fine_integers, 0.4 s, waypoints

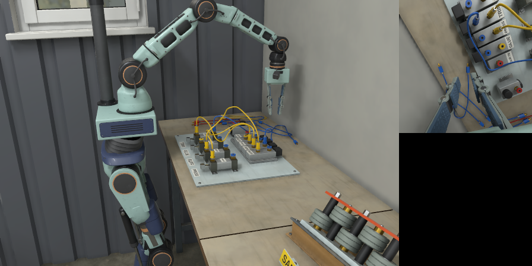R 629 20 1007, -2 0 -100, -98 17 2, 28. Base. Camera -4 -1430 1454, 19 92 -33, 98 -21 -3
62918,2026,100736,20111,-23972,-162,2800,0,0,0

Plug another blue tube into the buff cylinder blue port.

63260,5401,95940,16227,-24215,2052,2800,-11,4,2
